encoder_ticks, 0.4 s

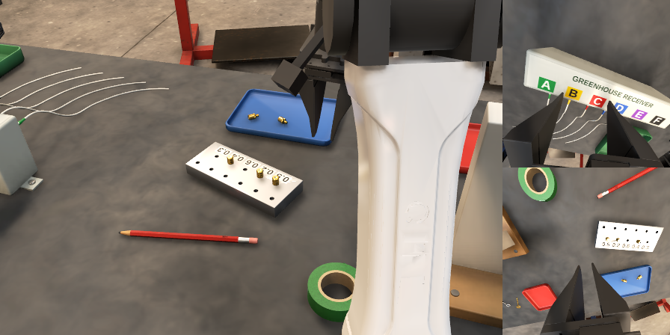R joints 9 23 79 75 88 20, 396 -226 109, 3 3 -100, 18 98 4, 20. L joints 2 23 77 78 91 3, 399 292 116, 3 2 -100, -2 100 2, 75. Camera -88 -251 443, 76 18 -63, 19 -98 -6
2153,2311,2950,2906,3054,2270,20,2067,2312,2929,2933,3087,2079,75

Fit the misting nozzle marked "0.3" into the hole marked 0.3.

2237,2308,3035,2809,3068,2507,20,2067,2312,2929,2933,3087,2079,75
